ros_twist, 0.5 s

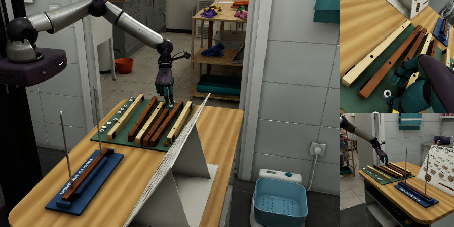R 599 229 55, 11 1 -99, 17 -99 0, 26, tips 15 26 124, 24 67 125, 6 67 125, -10 40 66, -21 39 60. Base. Camera 1011 -1160 689, -26 86 -44, 96 28 0

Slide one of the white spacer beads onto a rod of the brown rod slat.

twist: {linear: {x: -0.001, y: 0.002, z: -0.055}, angular: {x: 0.00, y: 0.00, z: 0.00}}
gripper: {position: 0.026}
thumb: {thumb_x: 0.000, thumb_y: 0.000, thumb_z: 0.000}
index: {index_x: 0.000, index_y: 0.000, index_z: 0.000}
middle: {middle_x: 0.000, middle_y: 0.000, middle_z: 0.000}
ring: {ring_x: 0.000, ring_y: 0.000, ring_z: 0.000}
little: {little_x: 0.000, little_y: 0.000, little_z: 0.000}
cmd_vel: {linear: {x: 0.000, y: 0.000}, angular: {z: 0.000}}
